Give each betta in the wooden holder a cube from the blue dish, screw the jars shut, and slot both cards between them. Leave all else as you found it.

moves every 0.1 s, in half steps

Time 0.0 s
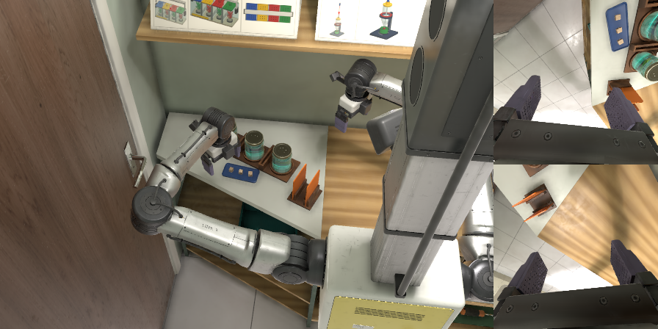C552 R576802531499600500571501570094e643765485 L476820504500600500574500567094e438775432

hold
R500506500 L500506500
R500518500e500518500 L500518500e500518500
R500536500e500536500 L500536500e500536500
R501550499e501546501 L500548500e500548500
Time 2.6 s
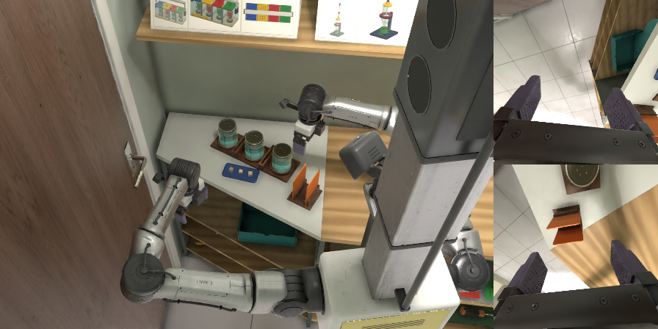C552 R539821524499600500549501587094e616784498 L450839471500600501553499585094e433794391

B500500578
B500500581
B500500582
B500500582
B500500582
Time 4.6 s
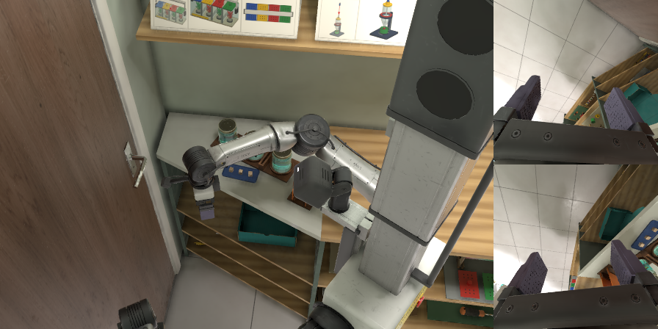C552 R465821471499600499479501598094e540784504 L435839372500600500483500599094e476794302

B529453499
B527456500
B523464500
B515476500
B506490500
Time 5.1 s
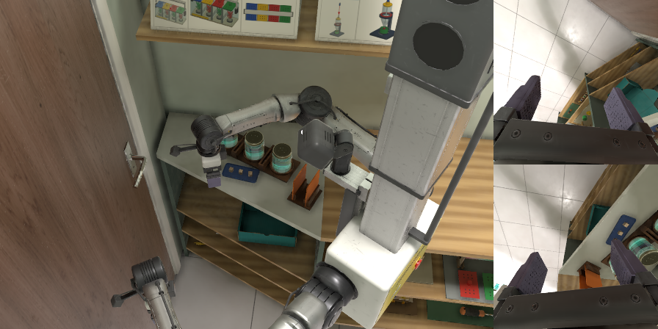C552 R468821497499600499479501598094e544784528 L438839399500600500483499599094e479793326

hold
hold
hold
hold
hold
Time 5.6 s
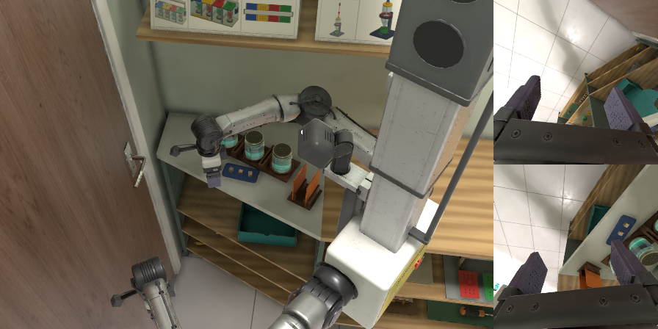C552 R468821496499600499479501598094e544784528 L438839397500600500483500599094e479793326

hold
hold
hold
hold
hold
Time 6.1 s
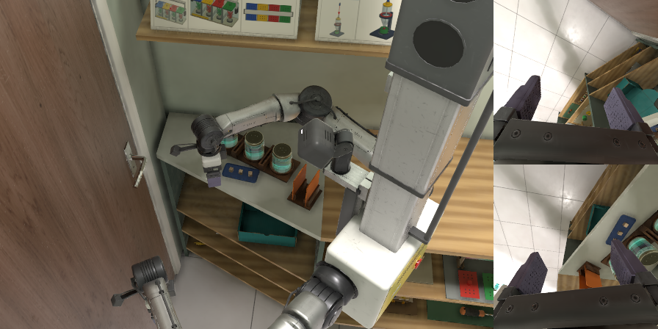C552 R468821496499600499479501598094e544784528 L438839398500600500483500599094e479793327

R500500503500504500484 L497500500504500504490
R501500504500508500500 L494500503508500509500
R503500509500510500500 L493500504514500514500
R503500511500512500500 L490500504517500517500
R503500511500514500500 L489500505518500519500e506562477
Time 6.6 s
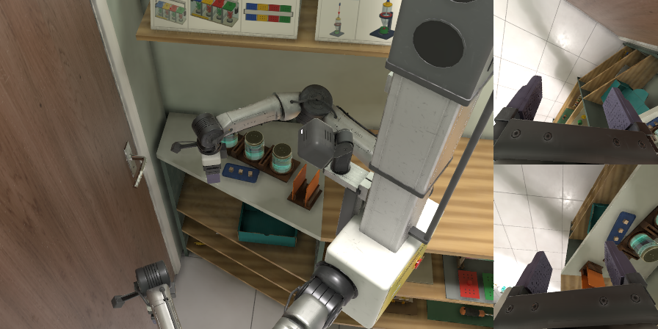C552 R469821498499600499485501599078e544784529 L437839398492599508483491598091e480803323

R503500511500518500500 L487498507519500520500e519524476
R504500513500520500500 L486498508522500523500e534476475
R504500516500520500500 L486498505522500523500
R505500517500522500500 L486498505524500525500
R507500527499534499500 L483496511530500532500
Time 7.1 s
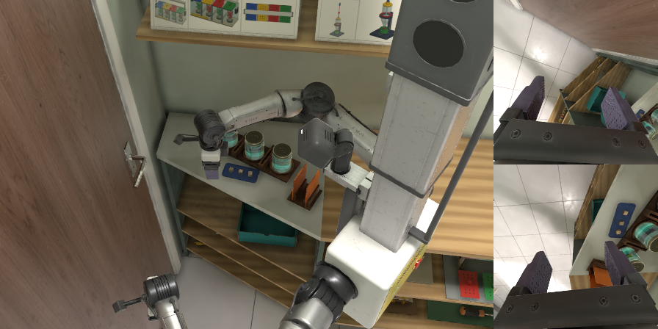C552 R470821502499600499504501600078e546783532 L433838400470591528488467594084e488800317

R508498537499546499500 L478494521539500540500
R510500545500556500500 L481492538546502542500
R512500550500558500500 L485492556549504539500
R512502550499556499500 L493492573552506534500
R510500548499554499500 L497492586552508528500
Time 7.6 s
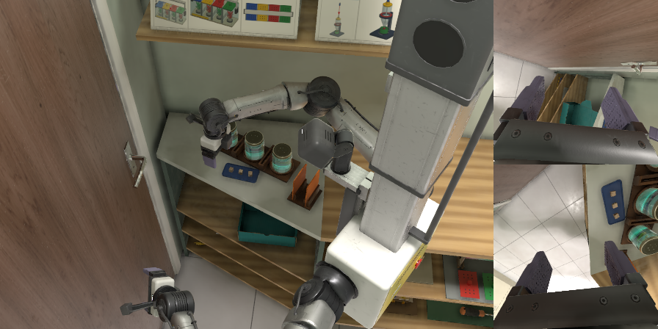C552 R472821513499600498550502586078e551782537 L428837411444558560508432573084e493801313

R510502545501550499500 L502492595549510522500
R511502540501544499500 L508494598545514518500
R509502536500542500500 L509494599541516516500
R509504541500546500500 L515494613536522518500
R510504548500554500500 L523496633531528523500
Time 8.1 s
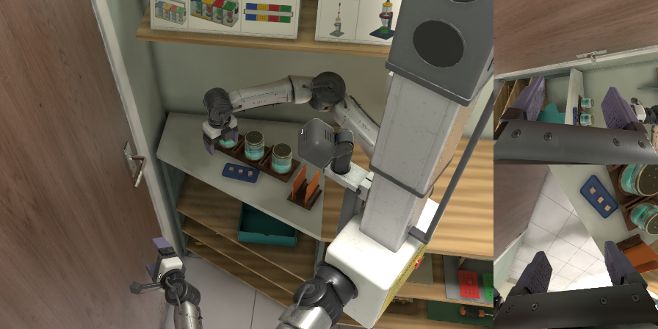C552 R475822524499600499582501557078e555781541 L430835438447519583529413539084e478821322

R512506553500558500500 L531498645519532526500
R513506554500560500500 L537500645506532530500
R513508551500560497500 L541502644495532532500
R512508550500558497500e513496507 L544504641489532535500
R513510551500558500500e514492509 L544502641489532538500
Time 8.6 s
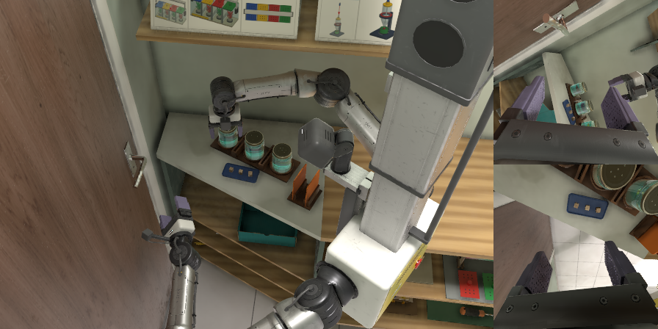C552 R478824537500600499599500510078e559780545 L438836473470504595557421522084e458837351

R512508553500560500500e518496510 L545504640491532537500
R513508554500558500500 L548504640492532538500
R513508551501556499500 L550504638494532537500
R513508551501550499500 L550504638495532538500
R513508551500544500500 L548504637498532538500
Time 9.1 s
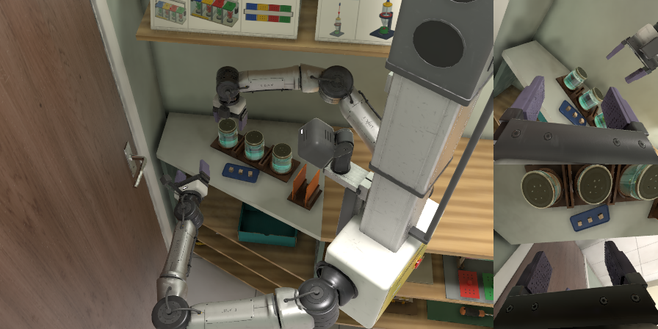C552 R481826552500600500589500454078e563781547 L452837515501506600586450502084e449831387

R512508550500536500500 L550506635501532538500
R512508547500528500500 L551506634503532538500
R509506538500518500500 L548504623506530538500
R508506534500510500500 L543504608508526540500
R501508533501506499500 L538506597508522534500
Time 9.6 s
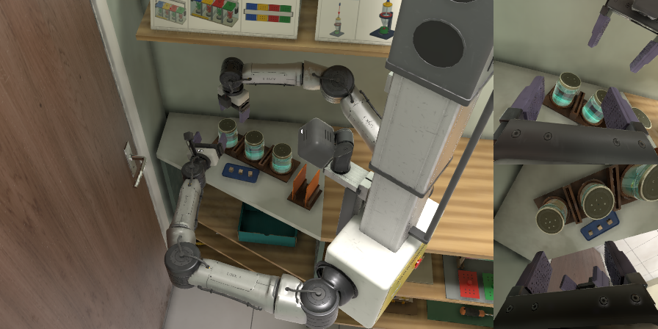C552 R484828564500600499576500435078e564783550 L465838549527508596595483474084e454827423

R491512534 L534510590508516526500
R477514536 L532516588507510519500
R465518539 L531522584504506513500
R464518532 L524520568
R471514522 L515516547501500501500
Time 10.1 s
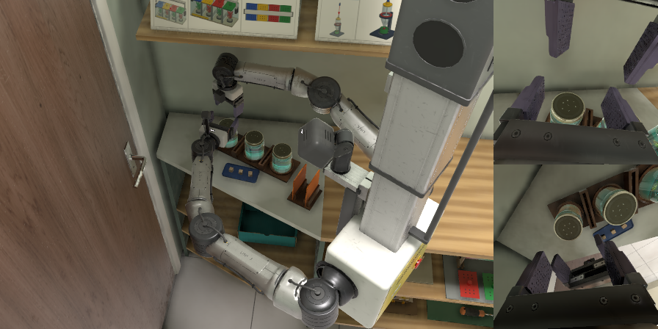C552 R477832573501600499575499434078e554791545 L474842572536509593593500464084e469831448

R483508511501500501500 L505510523
R493504504 L500506508
L499500501
hold
hold
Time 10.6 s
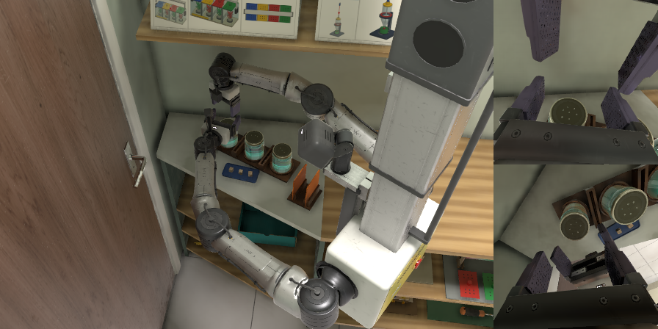C552 R475833575500600500575500434078e550794543 L475844575536509593593500464084e472832452

hold
hold
L497500500
hold
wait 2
R499510501 L501510501
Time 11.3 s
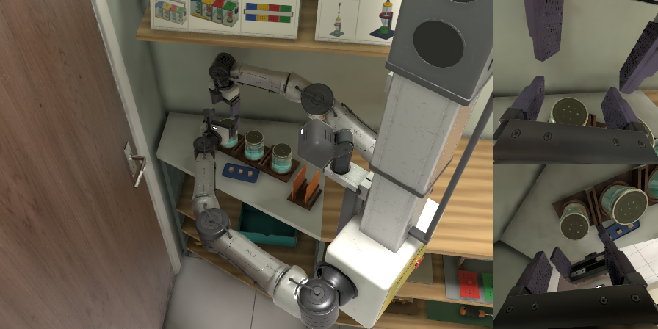C552 R475833575500600500575500434078e550794543 L475844575536509593593500464084e472832452

R499522501 L503524506
R499540501 L504540510
R501554501 L505552511
R501568501 L504566507
R500574500 L500570503
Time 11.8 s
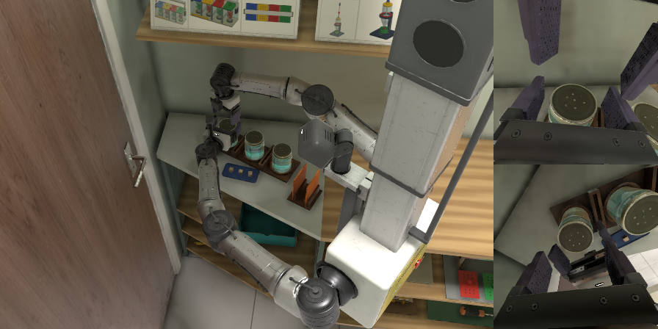C552 R475846575500600500575500434078e551798546 L476857577536509593593500464084e476840455

R499568499 L500564500
R500554500 L500550500500500500460
R499540501 L500532500500502500460
R500526500500500500460 L499518501500500500460
R499514499500500500460
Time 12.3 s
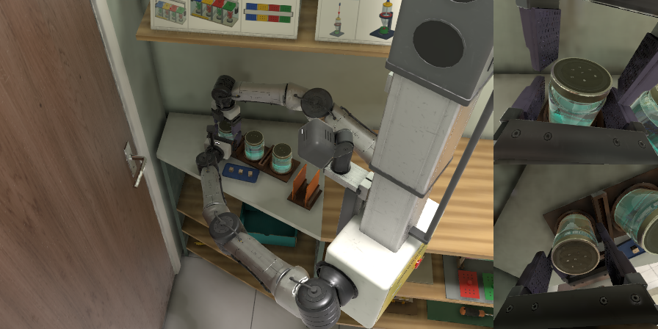C552 R475858575500600500575500434078e552804548 L475867577536508593593500464079e481847457

R500506500500500500460
R500502500500500500460 L501500499500500500460
R500500500500500500460 L500500500500500500490
R500500500500500500490 L500500500500500500490
R500500500500500500490 L500500500500500500490
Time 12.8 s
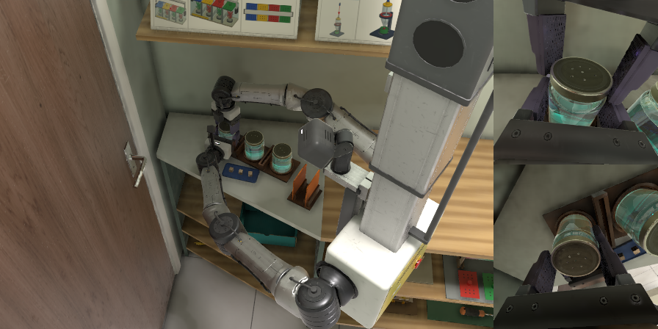C552 R475859575500600500575500434064e552805548 L476867577536508593593500464069e481847457

R500500500500500500490
hold
hold
hold
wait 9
R500500500500482500500
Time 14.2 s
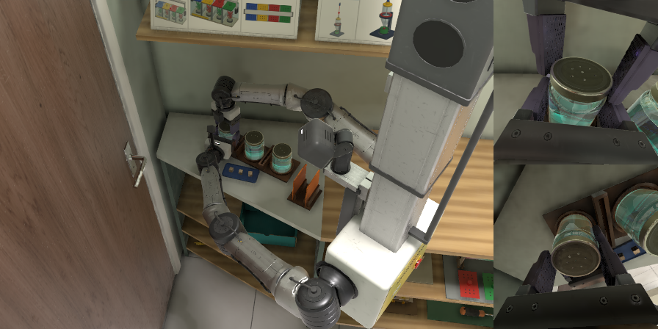C552 R475859575500600500575500434064e552805548 L476867577536508593593500464069e481847457

R500498500500460500500
R500498497500424500500 L501500499
R501498496500394500500
R500498497500376500500
R500498497499374499500
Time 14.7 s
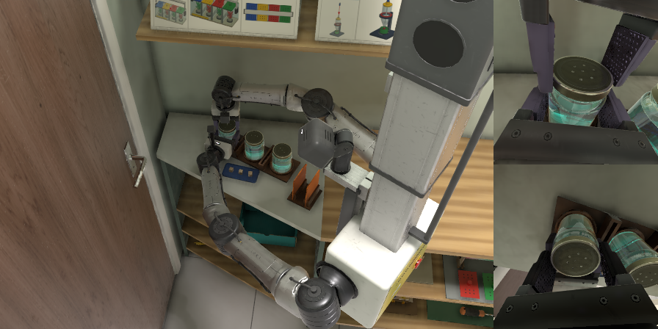C552 R475858575500600500600500507064e552806549 L476867577535508593594500465069e481848457

R500498500500378500500
R500498500500382500500
R500498500500388500500
R500498500500396500500
R499498499500416500500
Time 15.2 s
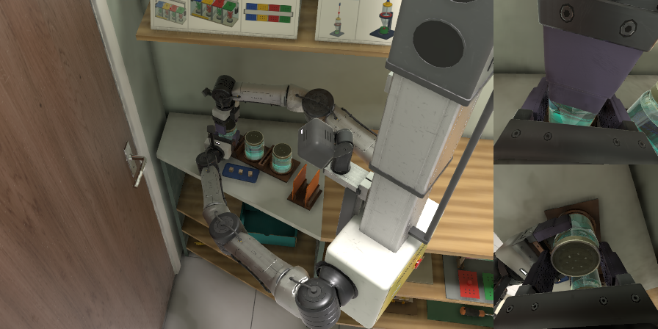C552 R475858575500600500547500588064e552808549 L476867577536508593593500464069e481847457

R500500500500440500500e499496499
R500500500500468500500
hold
hold
R500496500
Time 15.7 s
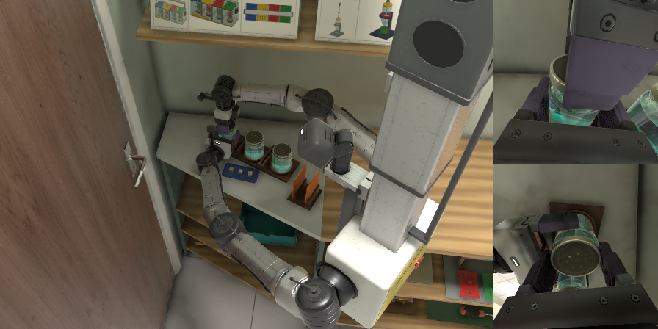C552 R475858575500600500528500596064e552807549 L476867577536508593593500464069e481847457

R500492500 L500500500500500500516
R500482500
R500472500
R503460497 L500500497
R507456493 L499498493499500501500
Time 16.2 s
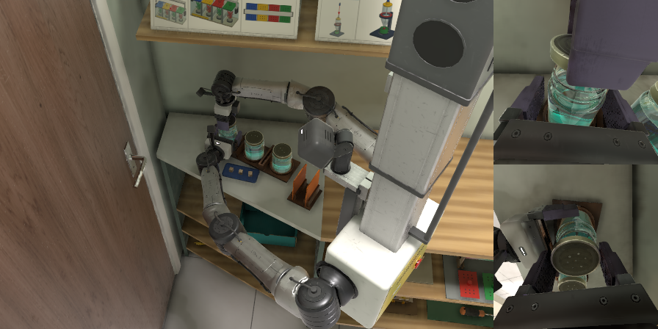C552 R475850575500600500528500596064e553804549 L476867577536509593593500464085e481847457

R523460483 L492498480494500503500
R539470471 L484494469491500503500
R556482454 L480494456489500505500
R568492443 L481494446486502505500
R575496439 L483494442483502505500
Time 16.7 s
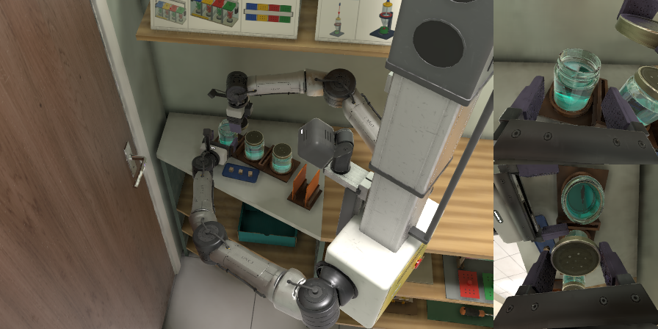C552 R489845565500600501528499596064e568794558 L472865566536519591593500464085e470842446

R575498439 L488496445481500507460
R575498442e569472523 L502500451479500509460
R568498446 L515504452476500509460
R552498459 L525508454474502511500
R535500472 L528510454473502512460
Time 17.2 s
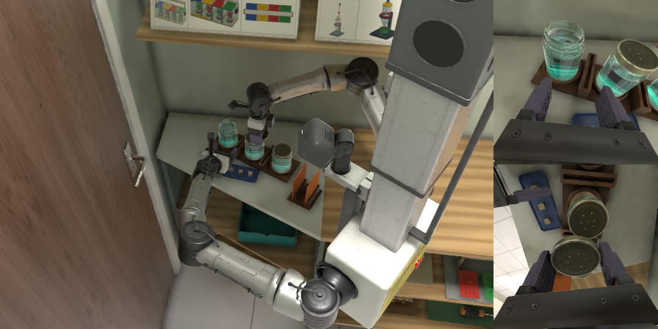C552 R505844552500600501528499596064e585788564 L475866553533541585593500464061e460824436

R516500488 L526508455473500512464
R504500496 L523506461476500509500
L519506471480500508500
L513504479486500505500
hold
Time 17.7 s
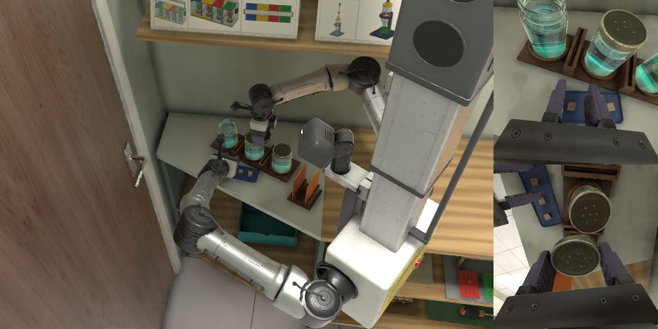C552 R506844551500600500528500596064e586788564 L480868544529557577593500464030e462805436

L503500497
hold
hold
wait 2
L499510501500500500497
L499520501500500500496
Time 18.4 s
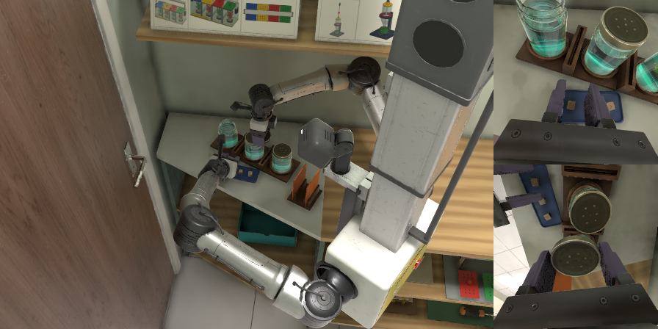C552 R506844551500600500528500596064e586788564 L480869545529557577593500464030e462804437

L500528500
L500530500
L500528500500500500497
L500524500
L500514500500500500497
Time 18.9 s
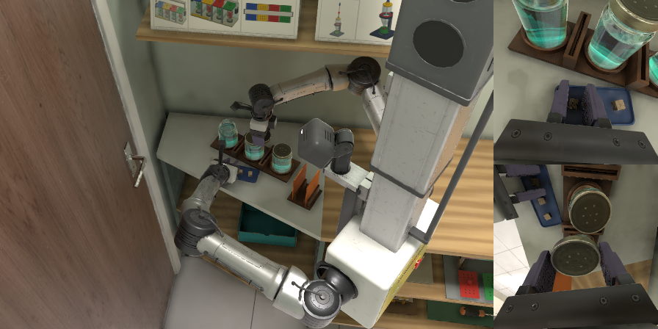C552 R506844551500600500528500596064e586788564 L480876545530557577593500464020e461810437

L500508500
L500502500500500500497
hold
L500500500500500500497
hold
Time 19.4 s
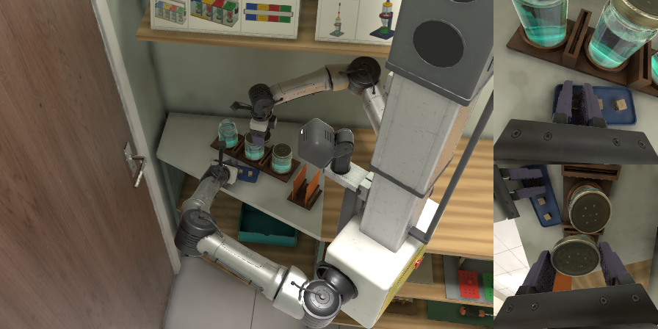C552 R506844551500600500528500596064e586788564 L480876545530557577593500464014e461811437

L500500500500500500497
hold
hold
L500494500
L500484500
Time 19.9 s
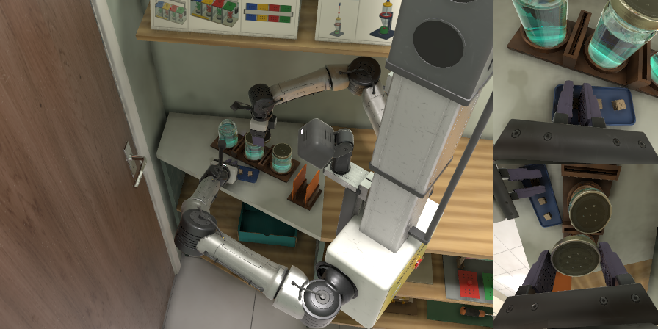C552 R506844551500600500528500596064e586788564 L480875545530557577593500464012e461811437

L500468503
L500452506e508458503
L498440518501500499500e513458507
L496434537504500499500e517472517
L495432552506500497500e522482526
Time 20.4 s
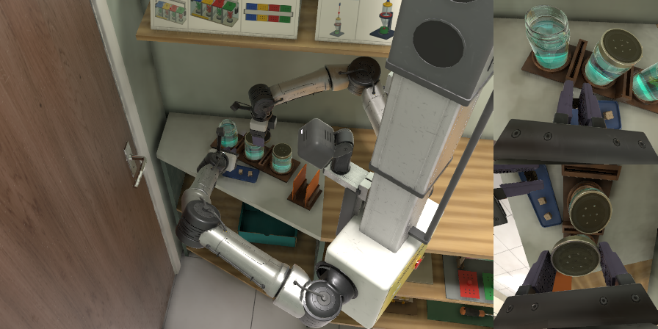C552 R506844551500600500528500596064e586788564 L479861550530555578593500464012e464803439

L494430564509500497500e528488537
L494438566509500497500e529500542
L493448565506500497500
L493468559504500499500
L495488558
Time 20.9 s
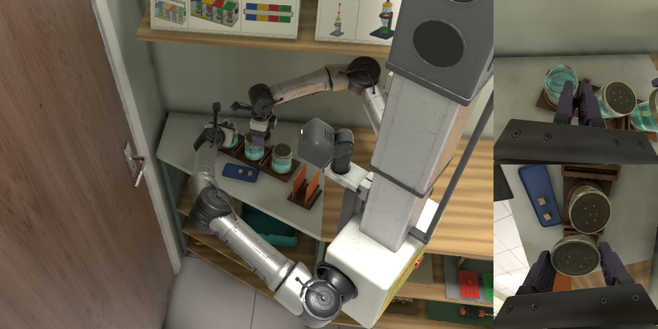C552 R506844551500600500528500596064e586788564 L477848567532551580593500463012e472803450

L495504555
L496512551
L496512540
L495508527
R500500500 L497504514
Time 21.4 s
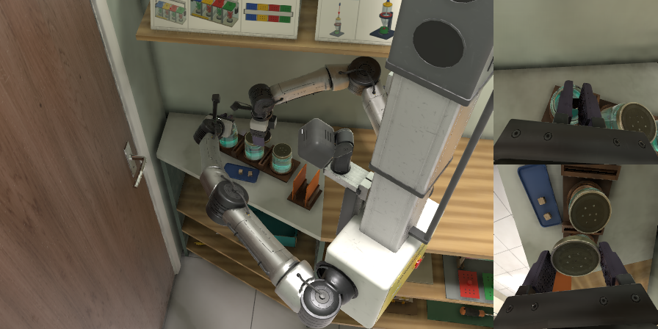C552 R506844551500600500528500596064e586788564 L476850577532551580593500463012e482812462

hold
hold
hold
L500500500501500499540
L500500500501500499540
L500500500500500500540
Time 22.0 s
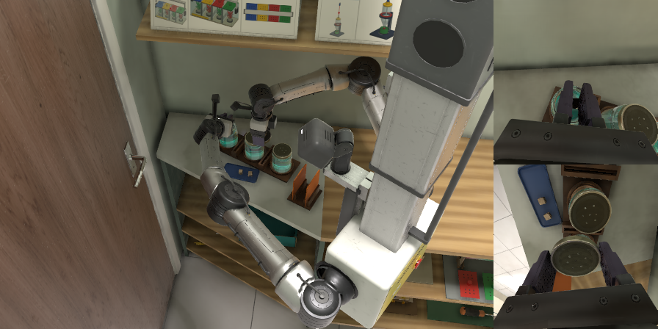C552 R506844551500600500528500596064e586788564 L476851578532550581593500464012e482814463

L500500500500500500540
L500500500500500500540
L500500500500500500540
L500500500500500500540
L500500500500500500540
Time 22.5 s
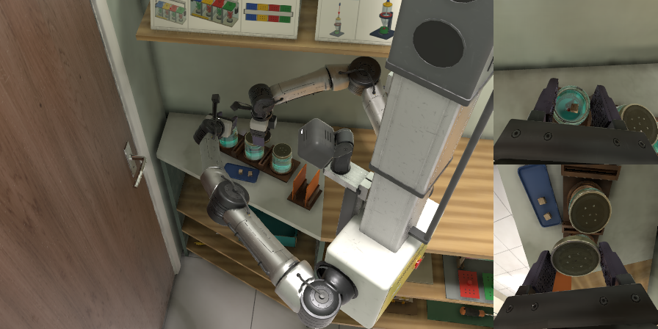C552 R506844551500600500528500596064e586788564 L476851578532550581593500464054e482814463

hold
hold
hold
hold
hold
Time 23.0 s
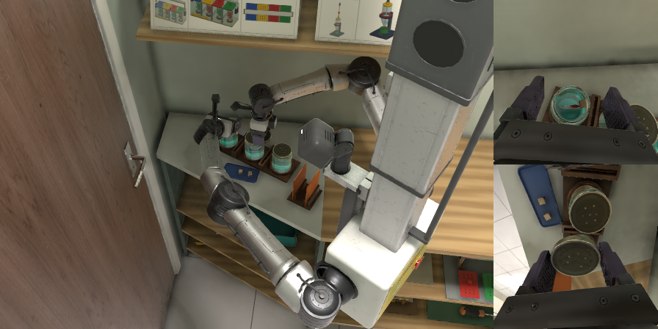C552 R506844551500600500528500596064e586788564 L476851578532550581593500464085e482814463

hold
hold
L500504500506500497500
L500510500516500493500
L499516499526500489500
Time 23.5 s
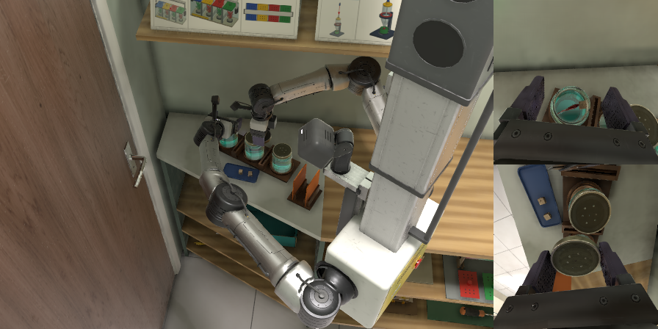C552 R506844551500600500528500596064e586788564 L476851578533545583593500464085e481816461

R499500501 L499522496531500486500
R484502512 L499530496531500486500
R465504528 L499536499530500488500
R442506547 L497546500529500489500
R427506559 L499550501524500491500
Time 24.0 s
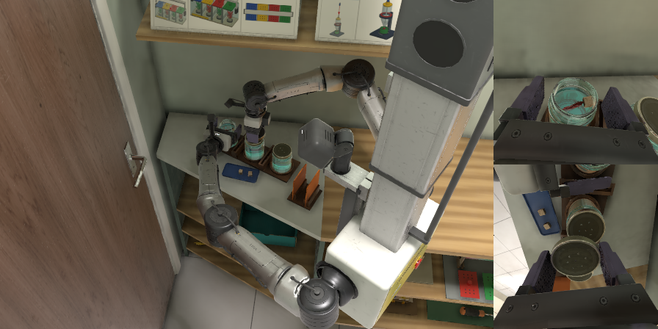C552 R499845556500600500528500596064e580790563 L476860577536517592593500464085e477837457

R420508563 L500542500516500493500
R418510565 L500526500509500497460
R422510561 L500514500504500499460
R428512555 L500506500501500499460
R450520540 L500502500499500499460
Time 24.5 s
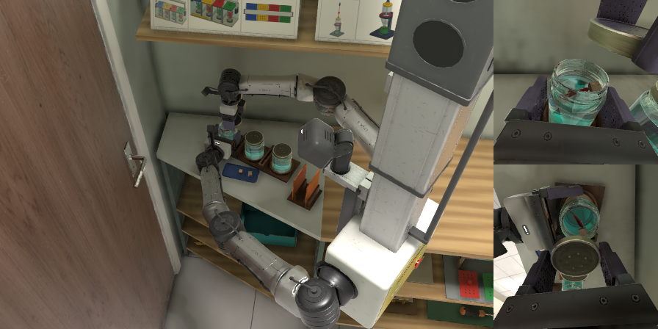C552 R479847572500600500528500596064e558800552 L476867577536508593593500463073e481846458

R471532522 L500500500500500500460
R488536511501502501500 L500500500500500500490
R496536504500506500500 L500500500500500500490
R499528501500514500500 L500500500499500501490
R500520500500520500500
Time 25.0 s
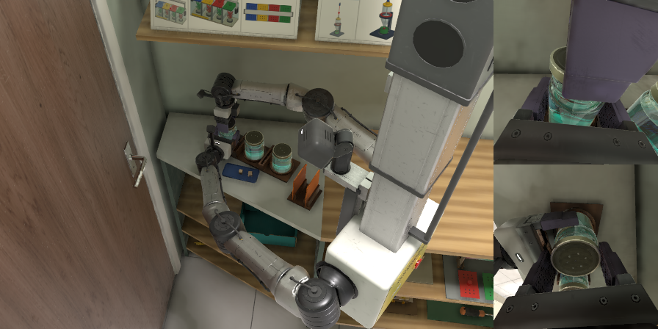C552 R475856575500600500533500594064e552807549 L476867577536509593593500463069e481846458

R501510501500528500500
R501508499500534500500 L500500500
R500508497500530500500
R500504500500522500500
R500500500500514500500 L500500500500500500500
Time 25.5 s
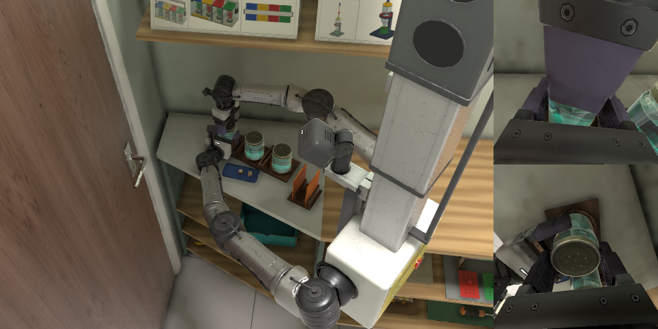C552 R475858575500600500556500583064e552808549 L475867577536509593593500464069e481846458

R500500500
hold
hold
R500500500500520500500
R500500500500544500500
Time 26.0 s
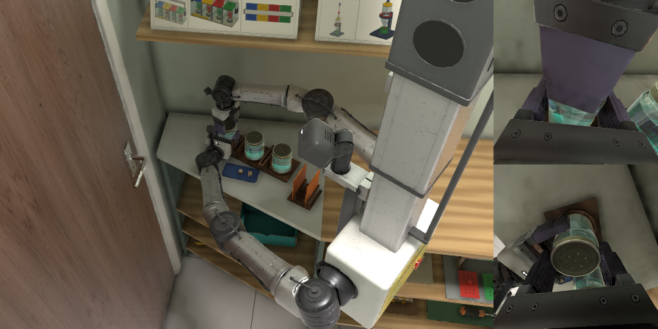C552 R475858575500600500562500578064e552807549 L476867577536508593593500463069e481846458

R500500500500576500500e499490496
R500500500500602500500
R500500500500616500500
R500500500500618500500
R500500500500614500500
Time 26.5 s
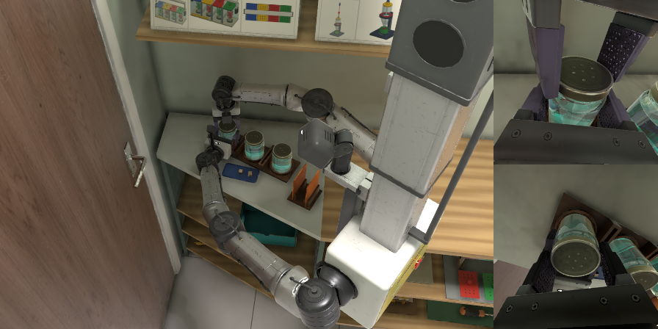C552 R475858575500600500599500511064e552806549 L476867577537509593593500463069e481846458

R500500500500608500500
R500500500500586500500
R500500503500566500500 L500500503
R499500504500542500500
hold
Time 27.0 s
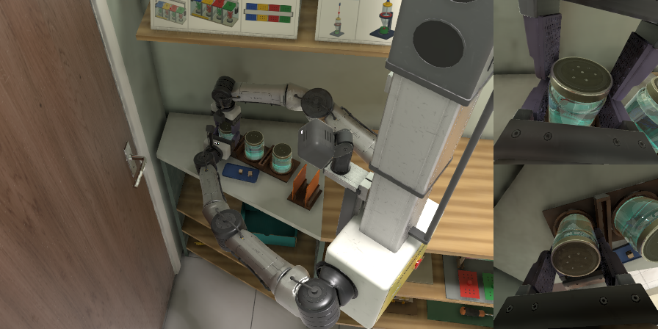C552 R475858575500600499581499442064e552805548 L476867577541509591591499459069e482845459

hold
hold
R499500504501512501514 L497500506501488501516
hold
hold
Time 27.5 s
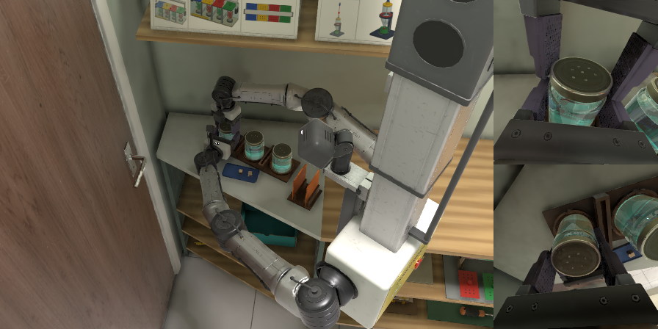C552 R475858575500600500581500441064e552805548 L476867577540509591592500460069e482845459

hold
L497500503
L499502501500496500500
hold
R500494500 L500496500
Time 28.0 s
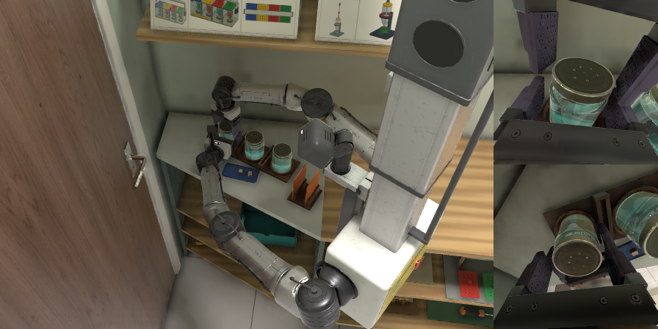C552 R475859575500600500578500437078e552805548 L476867577536509593593500464085e481846458

R500482500 L500490500
R500462500 L499474499
R500444500 L499456496
R501428499 L497434491
R506422494500502500500 L502426487500502500500e462444478
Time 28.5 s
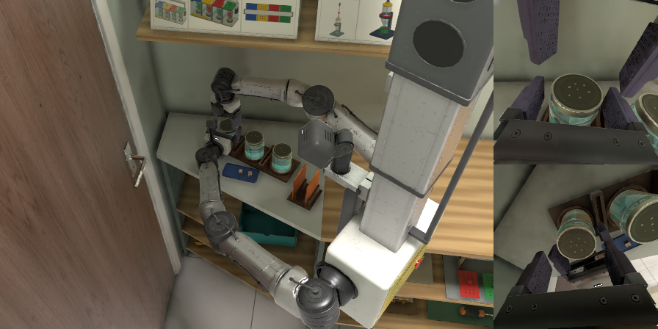C552 R475847575500600500578500437078e552800547 L476858576536509593593500464085e476841454

R520436486500506500500 L517436481500506500500e464450474
R539454477499510499500 L537454472500508500500
R562476466499514499500e574440537 L560478462500512500500
R574492456500516500500 L574492453500516500500
R579500452500518500500 L576498452500516500500
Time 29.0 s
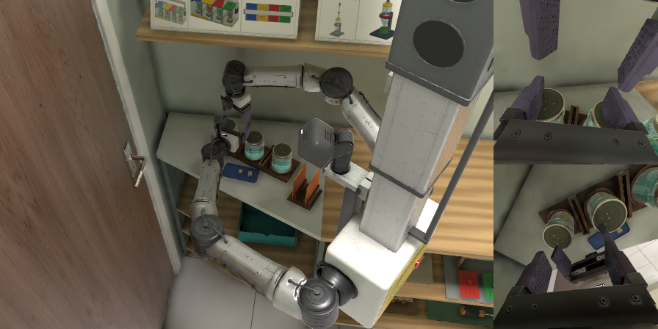C552 R487836568500600501571501429078e567785554 L487847568544509590590500456085e467833446

R573502455499518499500 L570500455500514500500
R554500464499514499500 L553500466500512500500
R536500477497510500500 L536500479500510500500
R517500489 L517500492
hold
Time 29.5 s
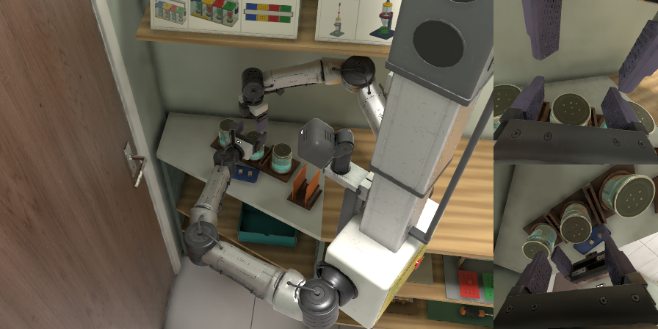C552 R500836560500600500563500422078e581780558 L500847560552509585586500448085e464833441

hold
hold
hold
R499500504 L500498503 B499501500
R500500508 L500498508 B498503500
R503502511 L503500511 B497505500
